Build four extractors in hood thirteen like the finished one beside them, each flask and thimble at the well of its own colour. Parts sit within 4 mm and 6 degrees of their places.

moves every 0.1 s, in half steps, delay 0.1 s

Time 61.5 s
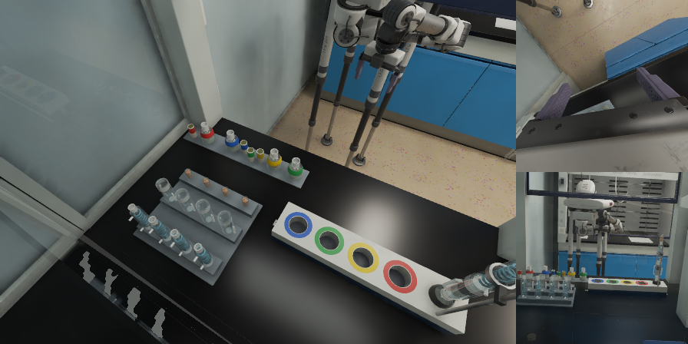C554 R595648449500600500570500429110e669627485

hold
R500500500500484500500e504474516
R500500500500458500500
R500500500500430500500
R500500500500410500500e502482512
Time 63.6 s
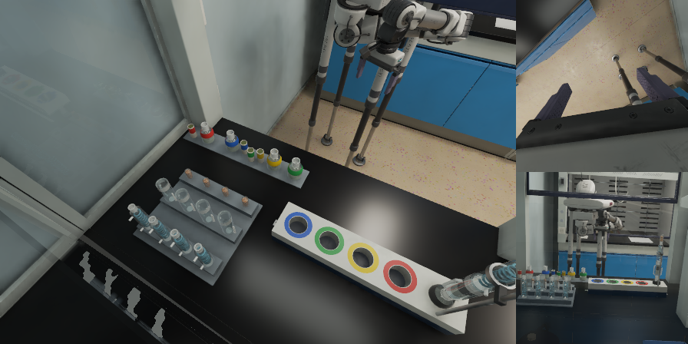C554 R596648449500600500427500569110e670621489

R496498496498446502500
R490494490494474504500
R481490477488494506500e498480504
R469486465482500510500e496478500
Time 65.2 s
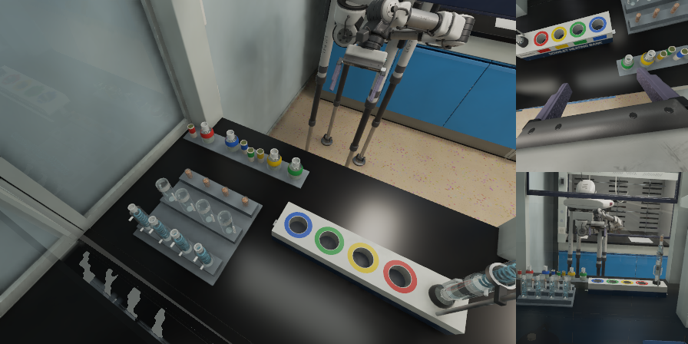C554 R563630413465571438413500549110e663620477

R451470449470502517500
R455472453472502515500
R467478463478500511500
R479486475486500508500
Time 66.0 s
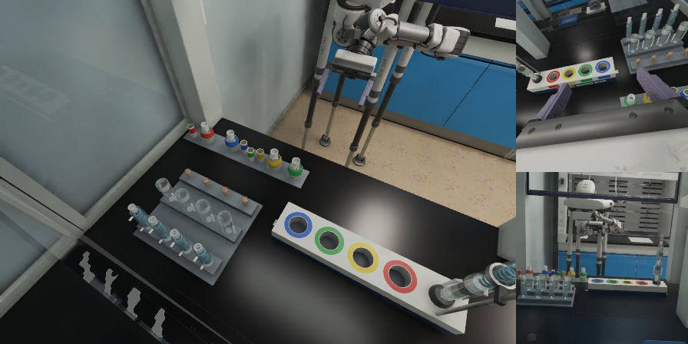C554 R552624402457550425413500549110e659624470

B504499503
B515496512
B530492523
B544489534
R496504496 B554487542
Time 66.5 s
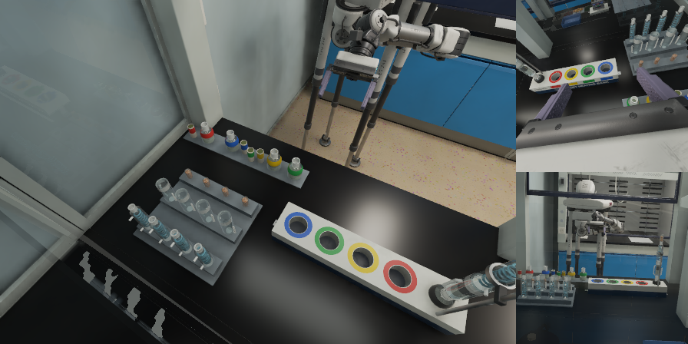C554 R553623395460550423411500546110e655624466

B560486547
B560486547
B556487543
B547489537
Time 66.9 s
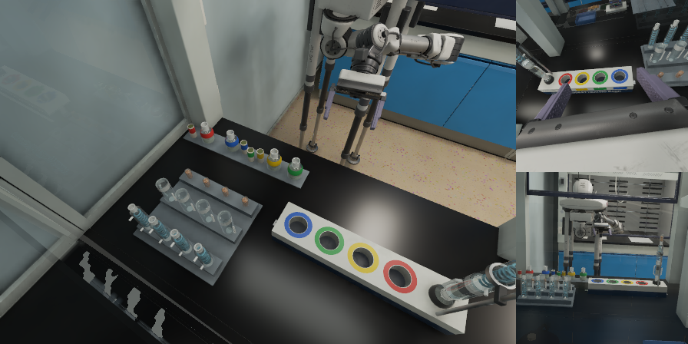C554 R555624372471550419406500534110e647624457

B535492528
B520495517
hold
hold
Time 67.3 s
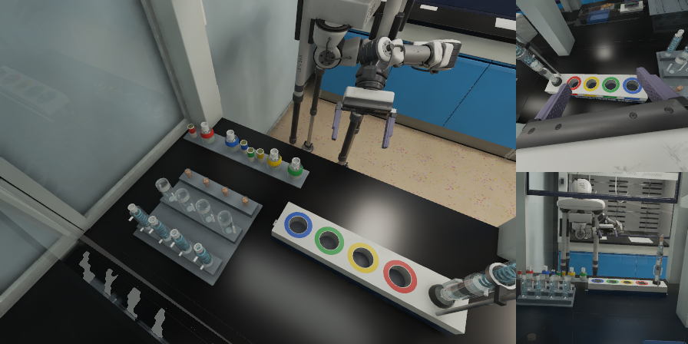C554 R557624360477550417404500527110e644624452

hold
hold
hold
hold
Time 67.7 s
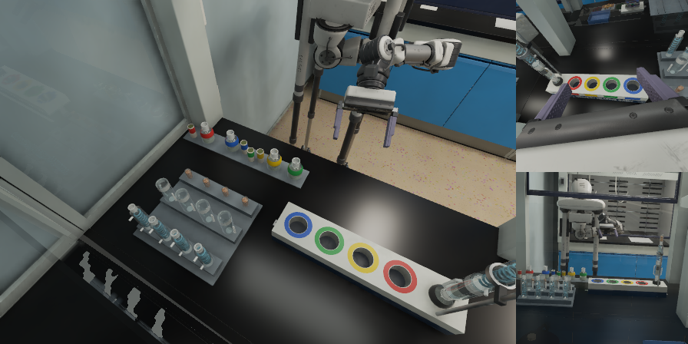C554 R558624361477550417404500527110e645624453

hold
R490506506500500500460
R474512513500500500460
R447520525500504500460
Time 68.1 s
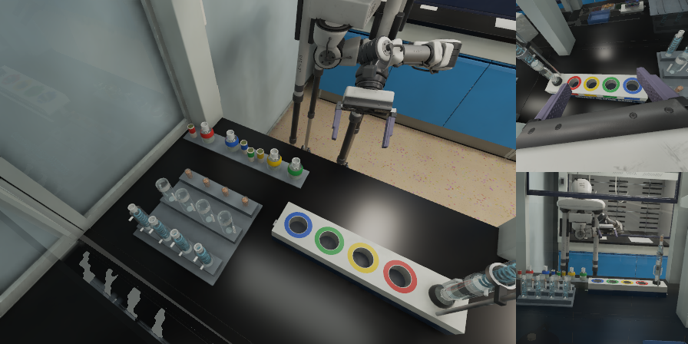C554 R555625362477550417404500527110e644624452

R423528532502508500500
R405536535502512498500
R395538537504516498460
R391538539504520498469e456486437
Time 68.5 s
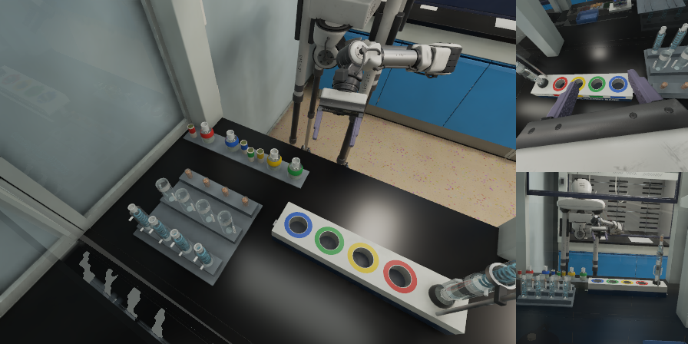C554 R537631369471552419406500534068e639622441

R391538541504522498500e454490437
R393538545504524498500e448494437
R393538549504524498500e446496437
R395540551504526498500e442500438
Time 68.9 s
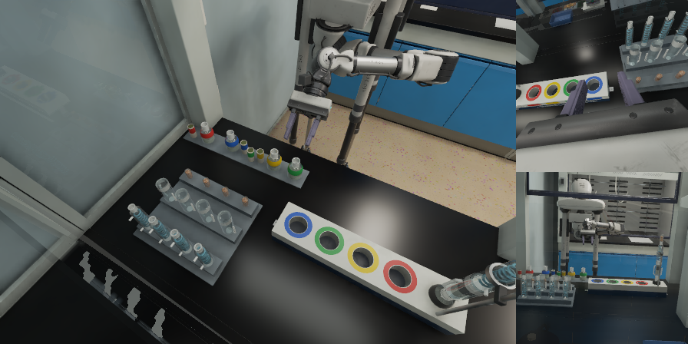C554 R515639378459554427413500549052e628620428

R396542555504526498500e440502440
R400542557506528498500e437506444
R404544561506528496500e433506446
R408544566504528496500e431506450
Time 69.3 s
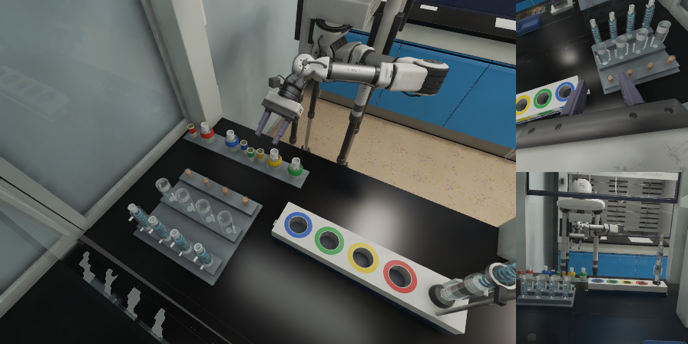C554 R495648390447558438424500564052e615621417

R410546572504528496500e427508452
R412546574504528496500e425512454
R416546576504528496500e421514458
R422548580504528496500e419514464
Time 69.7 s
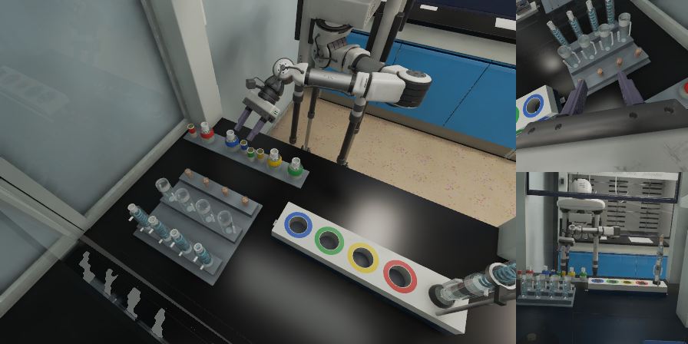C554 R477657405438561450438500578052e599623407

R426550584502528496500e421516466
R430550588502528496500e417518470
R434550590504526496500e413522474
R437550592504524496500e411522478
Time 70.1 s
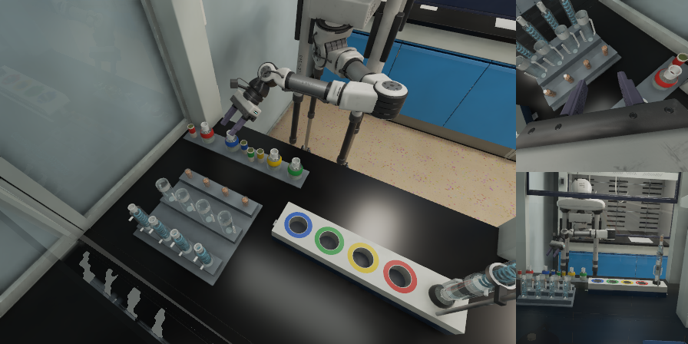C554 R462668423432564464454500589052e582627401

R441550592502524496500
R445552595502522496500
R449554595502520496500
R452552589500516496500
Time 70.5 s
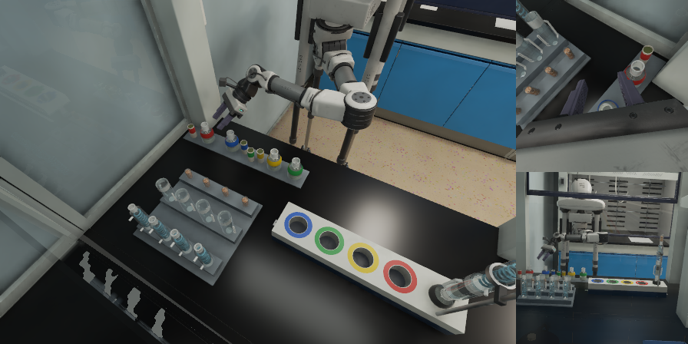C554 R451678442429566476468500595052e562633398

R458548577500512498500e412530504
R467538551e434522506
R477526527
R488512510
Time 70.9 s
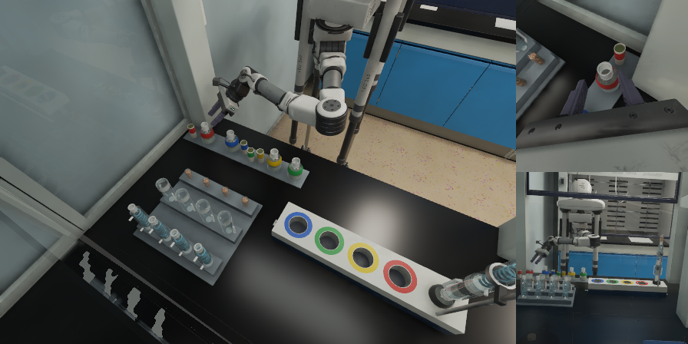C554 R444686454428567480473500596052e547638399

hold
R500500500
hold
R498502500
R492510498
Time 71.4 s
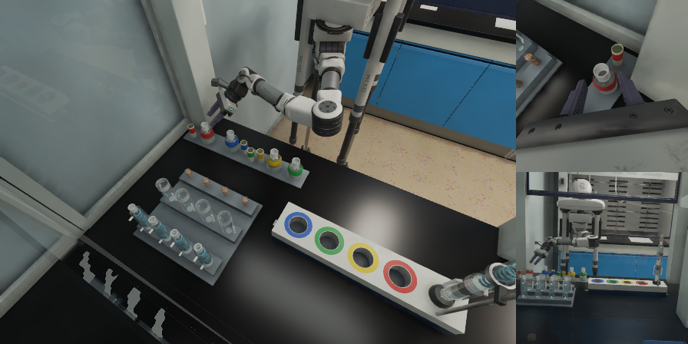C554 R443687454428567480473500596052e546638400

R482518494
R472528491
R466532489
R470530491
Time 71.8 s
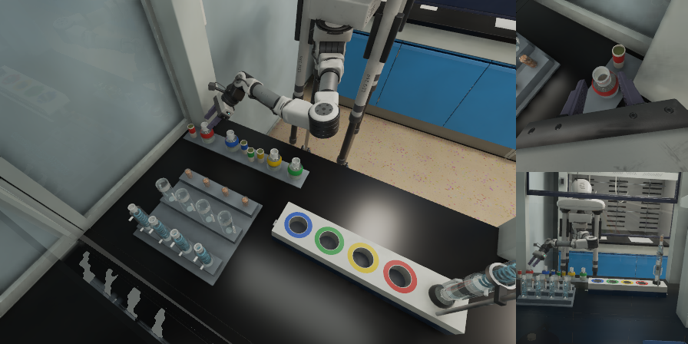C554 R438692453428567480473500596052e543642400

R478522493
R488512496
hold
hold
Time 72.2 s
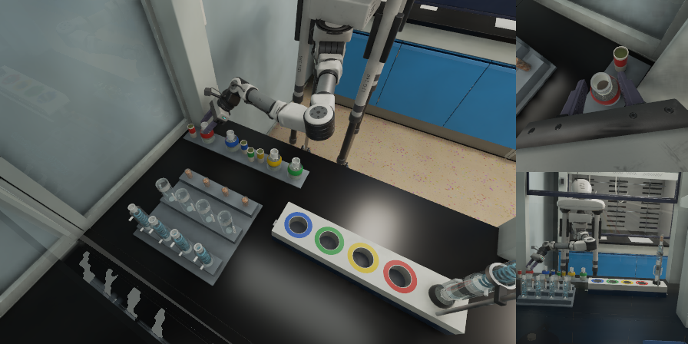C554 R435695452428567480473500596052e542644401

R500498500500502500474
hold
R500500500500500500500
hold
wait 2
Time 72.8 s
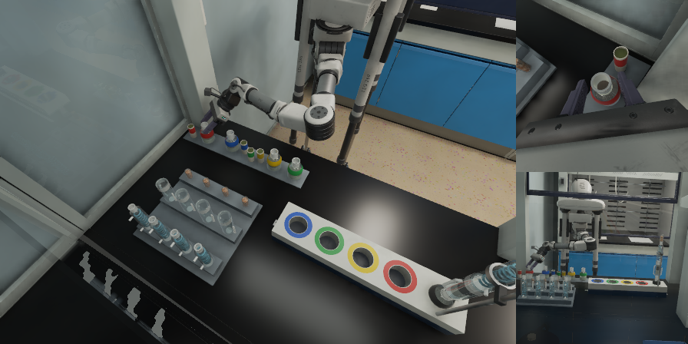C554 R435695452428567480474500596051e542644401

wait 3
R500500500500500500494
hold
hold
R500486500
R500470500e498474500
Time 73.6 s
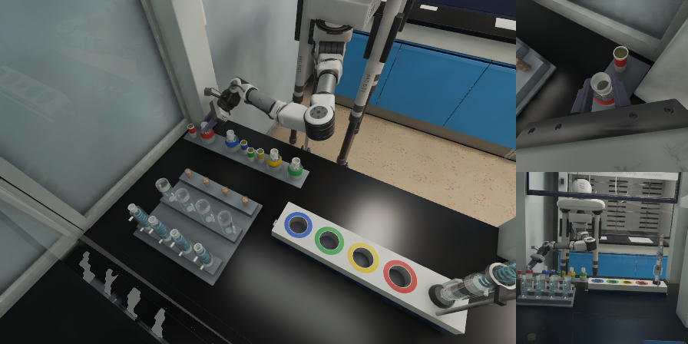C554 R435695452428567480474500596029e542643401

R500448498
R504434492
R519434466500496500500
R534442437500490500500
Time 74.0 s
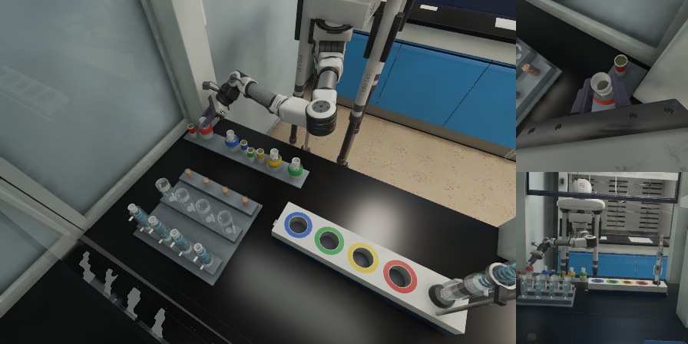C554 R436684450428567480474500596029e545635400

R550456413500486500500e590468488
R559468404500484500500e600474493
R567478400500482500500e606480499
R569482402500480500500e602486505
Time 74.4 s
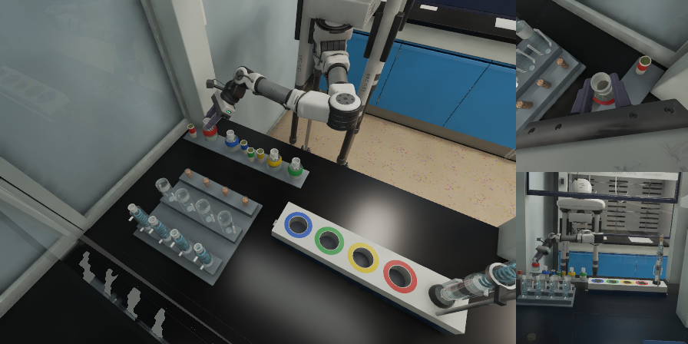C554 R446676433431567473464500593029e565630398

R571486402500478500500e598486511
R575488404500478500500
R577490404500478500500
R579490404500480500500
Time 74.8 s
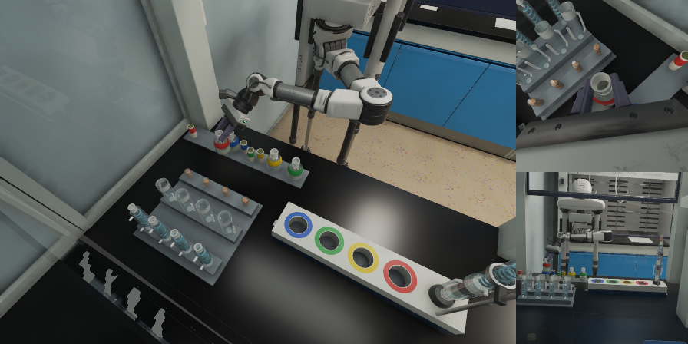C554 R461673413435567463450500587029e585628401

R579492406500480500500e589492530
R581492408500480500500e583490534
R582494410500478500500e577490536
R584494410498478500500
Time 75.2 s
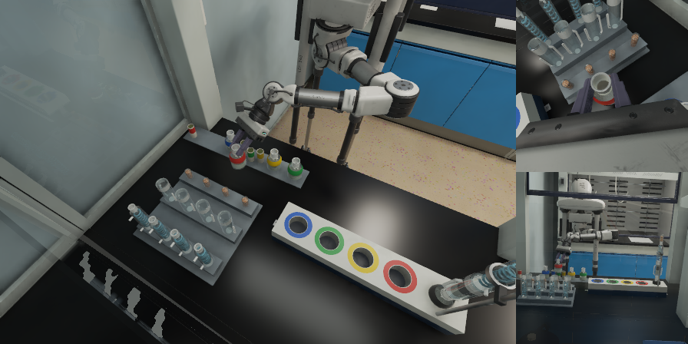C554 R477671394441567455439500579029e603627408

R586494412498478500500
R586494412500480500500
R588494414500480500500e555494540
R588496414500480500500e547494537
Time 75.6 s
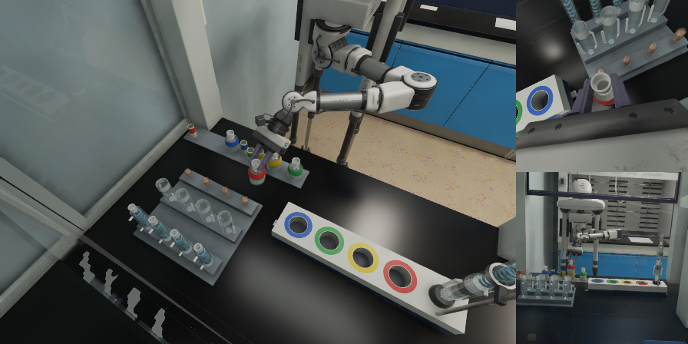C554 R494670375449567446428500569029e616627416

R590496416498478500500e541496535
R590496418500480500500e541498535
R592494420500480500500e535496533
R592496420500480500500e529498529
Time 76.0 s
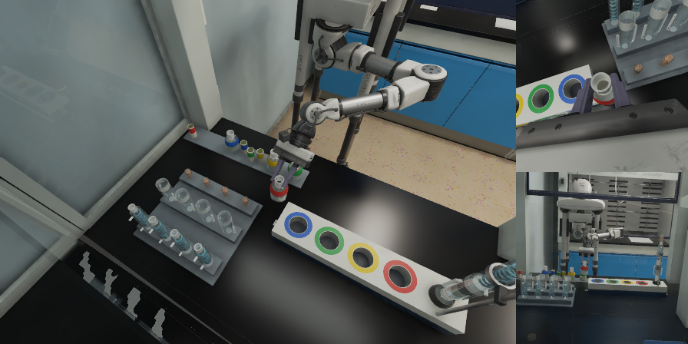C554 R513670358457567440419500558029e624626423

R592496420500480500500e523498525
R594496421500480500500e521498523
R594496425498480500500
R596496425498482500500
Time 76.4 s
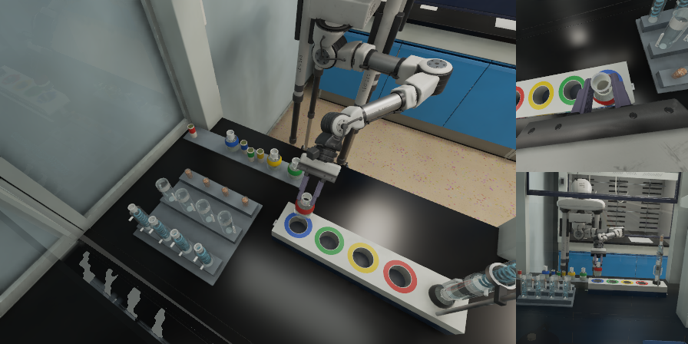C554 R532669342466567434411500546029e629626428

R596496425498482500500
R596496427500482500500
R596498429500482500500e504496506
R598498429500482500500
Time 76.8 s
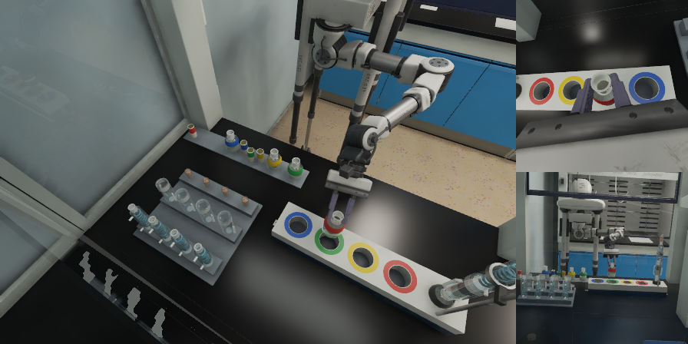C554 R551669326474567430406500534029e631627430

R600498429498482500500
R598500429498484500500
R598504431500486500500
R596504433500486498500
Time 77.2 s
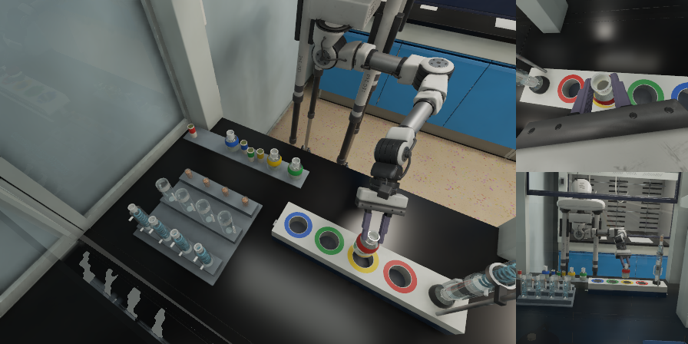C554 R571669311483567427403500523029e631629429

R588508440500488498500
R573512448
R553514463498496500500
R533512477
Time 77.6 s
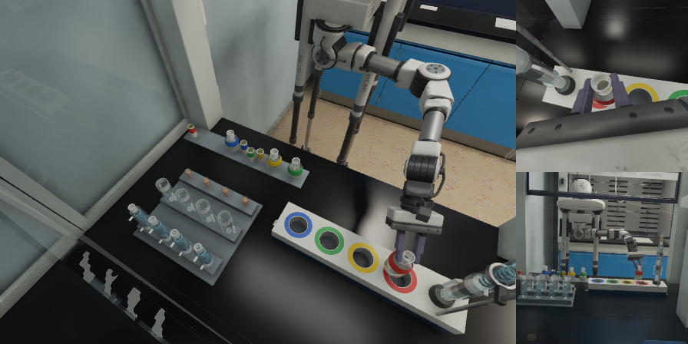C554 R589672299488567427401500517029e628632426

R514508490
R504502496
hold
hold
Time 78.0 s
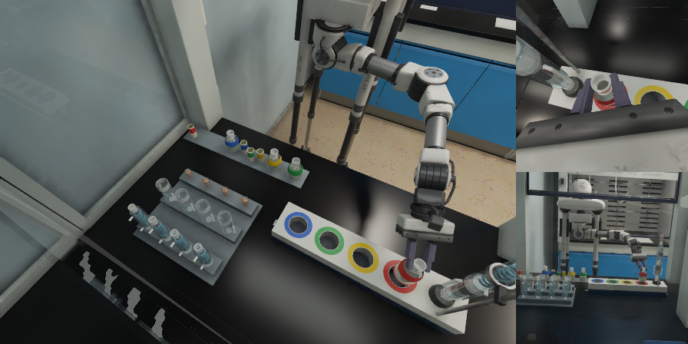C554 R591673297488567426401501516029e628633426

R498510502
R498522502502500500500
R498536502
R498542500
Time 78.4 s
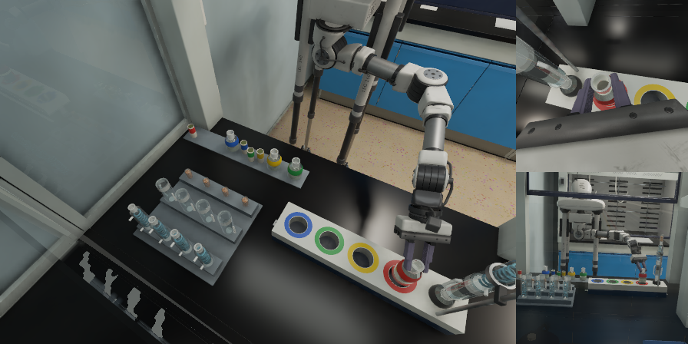C554 R591677298488567427401500516029e628635426

R500544500
R502542502
R502530502
R502522502
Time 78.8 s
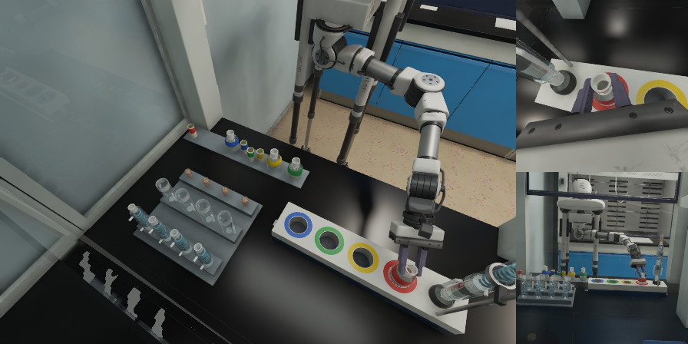C554 R590685298488567427401500516029e628639426

R502510500
hold
hold
R502498502500500500500
hold
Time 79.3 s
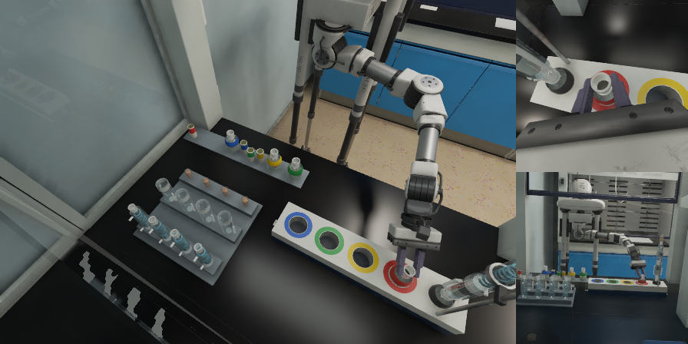C554 R590687298488567427401500516029e628640426

hold
R502500502500500500523
hold
hold
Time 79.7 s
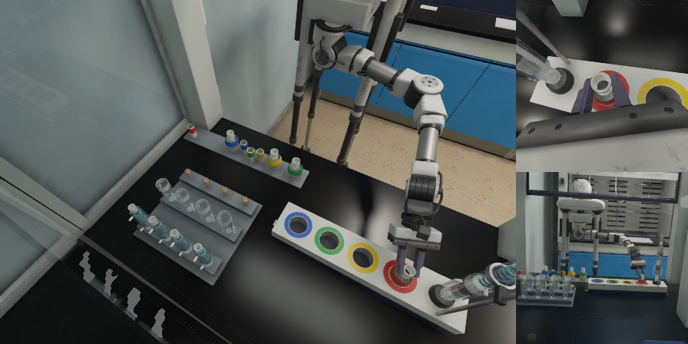C554 R590687298487567426401499516029e628640426

hold
hold
hold
hold
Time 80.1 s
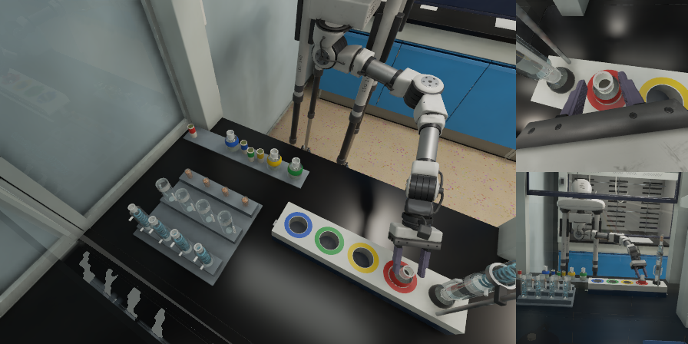C554 R591687298488567427401500516052e628640426

hold
R502490510
R501480522
R499468542502500500500
R490462562502502500500e535466541
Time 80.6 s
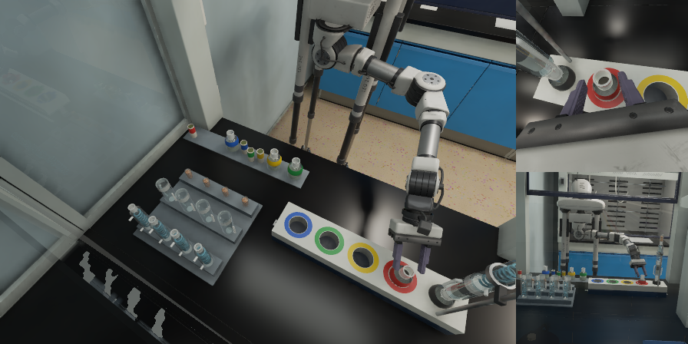C554 R591683302488567427401500516052e631638429

R472468579504504498500e537464547
R452478591508508498500e531466543
R433492596512510498500e521474533
R427494594514510498500e515472526
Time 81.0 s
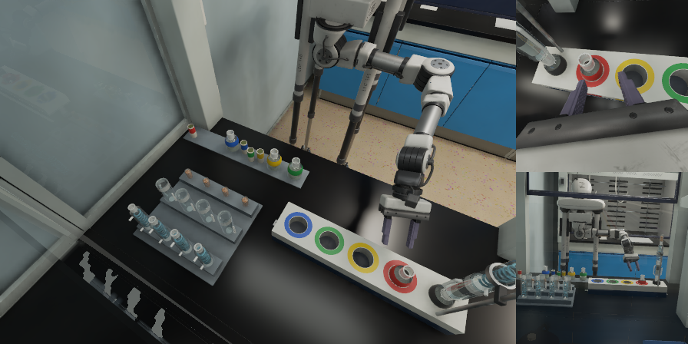C554 R582678320485570430402500520052e638631438

R423500594514512496500e508472516
R423502592514512496500
R421504592514512496500
R422504590514512496500
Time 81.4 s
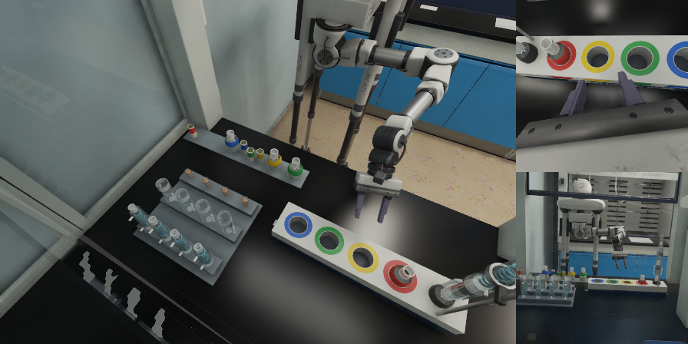C554 R567677339482577438404500528052e639626441

R422504590514514496500
R420504590514514496500
R420504590514512494500
R422504590514512494500e479470479
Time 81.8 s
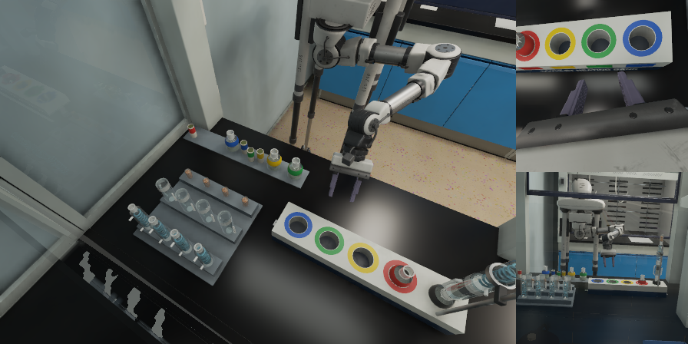C554 R549678360480583448407501537052e637621440

R422504590514512494500
R424502588514512494500
R424502588514512494500
R424504590514514494500
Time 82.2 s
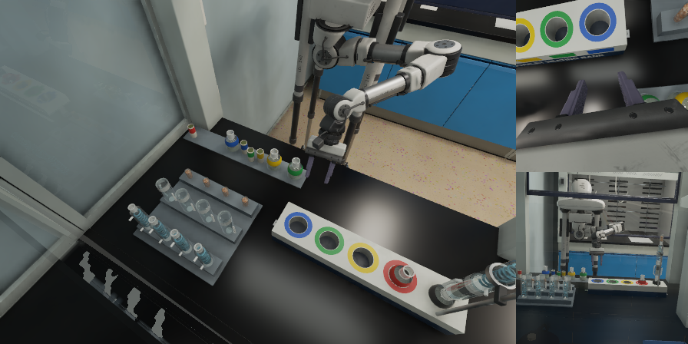C554 R536678376479588457410500544052e632616434

R422502590512512494500
R424502590512512494500
R424504590512512494500
R426508588510510494500
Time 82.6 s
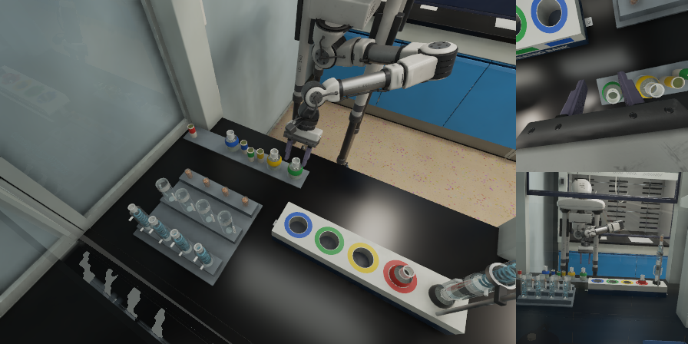C554 R521679394480592466414500552052e621612424

R430512584508508496500
R438514572506506496500
R457516553504504498500
R475516531
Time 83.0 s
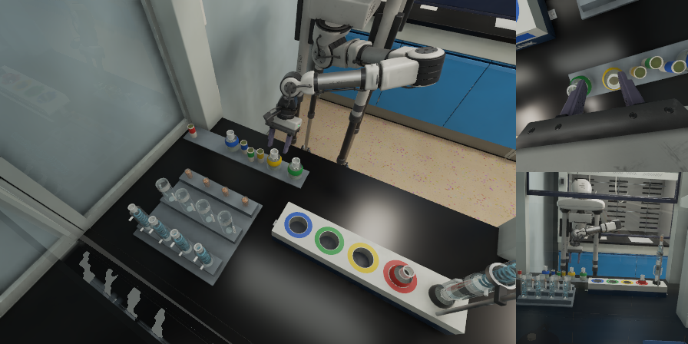C554 R508681409482594471417501555052e607610415

R490512514
hold
hold
hold
R502512500
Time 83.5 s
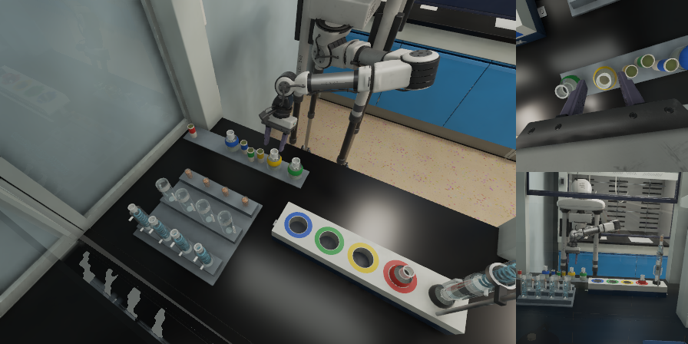C554 R507683411481594471417500556052e606610414

R502528502
R502544504
R502552502
R502548502
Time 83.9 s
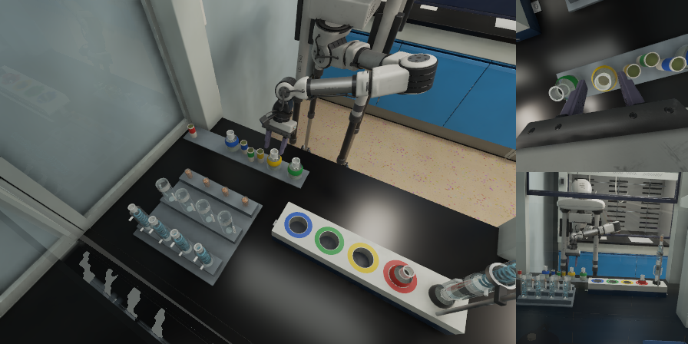C554 R507692411481594471417500556052e605614412

R502534500
R500518500
hold
R500500500
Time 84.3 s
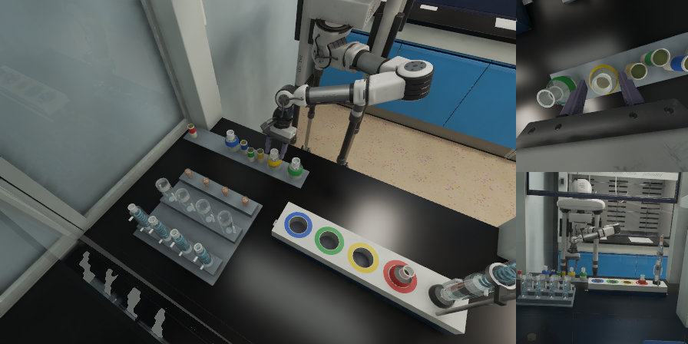C554 R507695412481594471417500556052e604617411

R500498500500500500473
hold
R500500500
hold
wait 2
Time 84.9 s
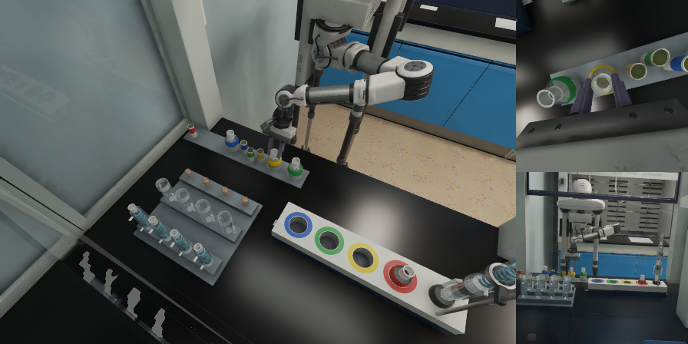C554 R507695412481594471417500556029e604617411

hold
R500500500500500500496
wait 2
R500488500
R500474500
R500452500
R500438494
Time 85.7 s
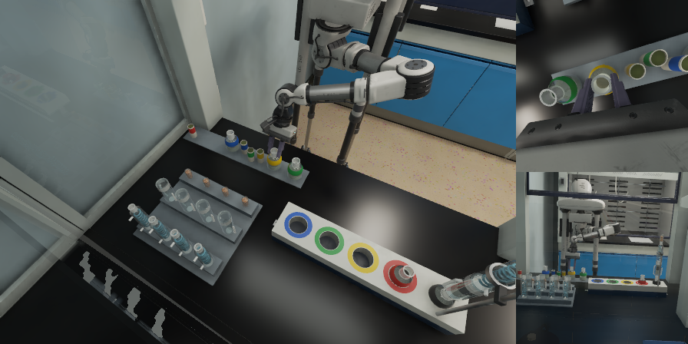C554 R508692411481594471417500556028e605614412

R503430472500498500500
R507434448500494500500
R516444422500492500500
R525456407500490500500
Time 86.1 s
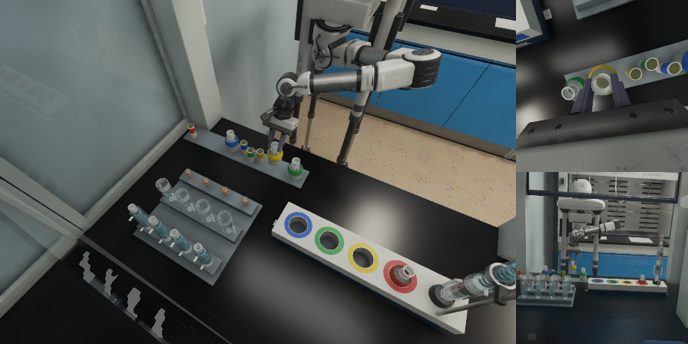C554 R508679404482594471416500554028e609609416

R533468401500488500500
R539476401500488500500
R545482401500488500500
R551484401500488500500
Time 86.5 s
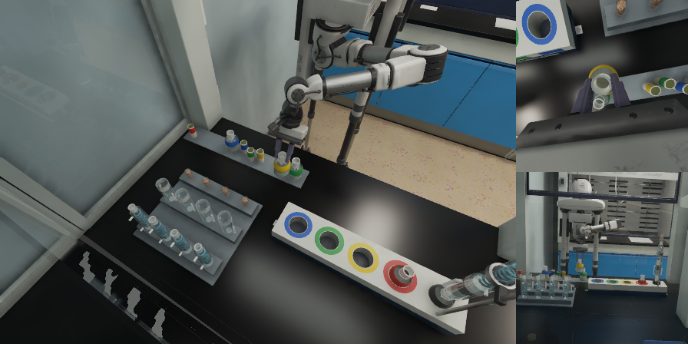C554 R515672384484594470412500547028e613610419

R555488401498488500500
R559490404498488500500
R561492408498490500500
R562494410500490500500
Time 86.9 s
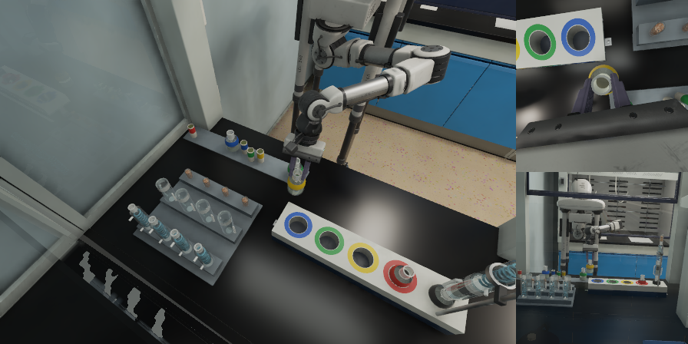C554 R528670362487594469408500539028e616612420

R564496410500490500500
R566496412498488500500
R568498414498490500500
R570498414498490500500
